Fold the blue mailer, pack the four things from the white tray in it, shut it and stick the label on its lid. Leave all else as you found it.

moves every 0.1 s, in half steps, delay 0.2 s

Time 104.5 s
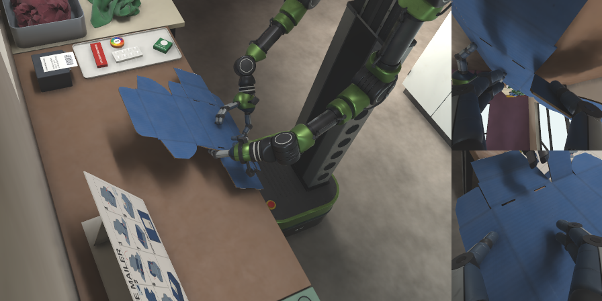C555 R546804486459536416420442514096t500443645i512555647m488556646e603722584 L535784452455567559416490447077t500548645i512454647m488454647e642723476

L475536531
L483524521
Rm500500501
hold
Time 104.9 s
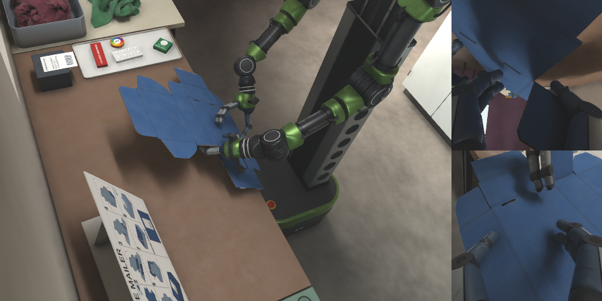C555 R546804486459536416420442514096t500443645i512555647m488556646e603722584 L530789458455566559416490447077t500548645i512454647m488454647e639723474

hold
Rm500499501 Lt500499501
Lt500498501
hold
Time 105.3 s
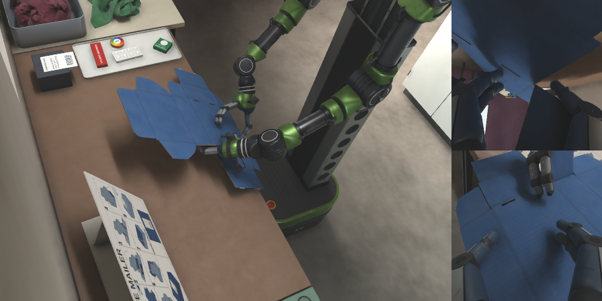C555 R546804486459536416419442514095t500443645i512555647m488556646e603722584 L529791459454566559416490446077t500548645i512454647m488454647e639723474

R490506498506500493500 L490508498506504495500t500491500i500508500m500508500
R490504498510498478500 L477514488519506485500t500489500i500512500m500512500
R490502498515498460500 L464522479530508475500t500489500i500512500m500512500
R490502498521498449500 L455530474535510471500t500489500i500512500m500512500
